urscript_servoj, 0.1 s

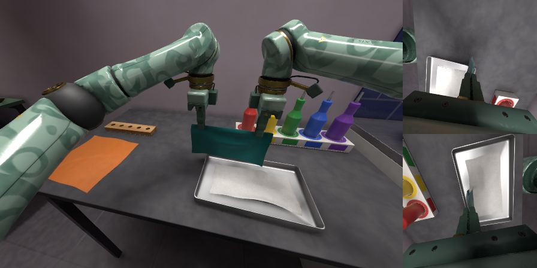R joints 128 17 -95 74 -112 121 107, 583 -86 1014, 1 0 -100, -100 3 -1, 2. L joints 117 17 -77 72 149 -139 19, 590 90 1014, 0 0 -100, 100 -3 0, 2. Torso joints 184. Base. Camera 225 16 1234, 81 16 -56, 20 -98 0
servoj([2.2389, 0.3026, -1.6554, 1.2848, -1.9519, 2.1071, 1.8678]) # right
rq_move(250) # right
servoj([2.0490, 0.2954, -1.3460, 1.2575, 2.5973, -2.4212, 0.3275]) # left
rq_move(250) # left
set_torso([0.184])
set_base([0.000, 0.000, 0.0000])

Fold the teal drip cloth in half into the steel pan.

servoj([2.2398, 0.3002, -1.6566, 1.2833, -1.9522, 2.1085, 1.8669]) # right
rq_move(255) # right
servoj([2.0466, 0.2963, -1.3450, 1.2567, 2.5961, -2.4203, 0.3260]) # left
rq_move(251) # left
set_base([-0.018, -0.030, 0.0016])
